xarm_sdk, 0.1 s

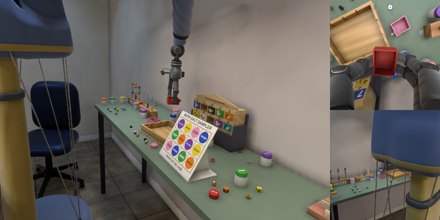R 589 -475 177, -3 2 -100, 61 79 0, 48, tips 0 -36 176, 15 34 178, -15 34 178. Base. Camera -338 -1343 442, 68 68 -26, 72 -70 4
arm.set_servo_cartesian([589.0, -475.0, 177.2, 179.9, -2.1, 142.4])
arm.set_gripper_position(267)
arm.move_thumb(0.0, -36.3, 176.3)
arm.move_index(15.2, 33.9, 178.2)
arm.move_middle(-15.2, 34.2, 177.6)
base.move(0.0, 0.0, 0.0)

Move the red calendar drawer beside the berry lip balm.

arm.set_servo_cartesian([556.9, -529.9, 194.9, 180.3, -2.3, 141.2])
arm.set_gripper_position(185)
arm.move_thumb(0.0, -21.8, 172.5)
arm.move_index(15.2, 22.0, 175.3)
arm.move_middle(-15.2, 25.2, 175.5)
